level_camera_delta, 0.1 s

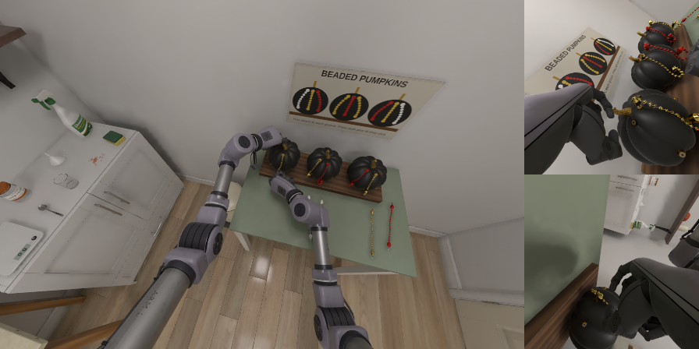R 91 663 374, 24 40 88, -97 8 23, 12, tips 16 28 109, 23 67 111, 5 43 74, -11 40 66, -27 38 59. L 57 593 498, 19 84 52, -88 38 -30, 10, tips 16 -29 109, 22 -64 110, 5 -43 74, -11 -40 66, -27 -37 60. Base. Head 0 60. Camera 1592, 0 87 50, 100 0 0

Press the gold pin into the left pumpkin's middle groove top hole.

R500499500500500500499t500500500i500498499m500499500r500500500l500500500 L504494485502514511501t500501500i500500500m500500500r500500499l499500500 B500500500
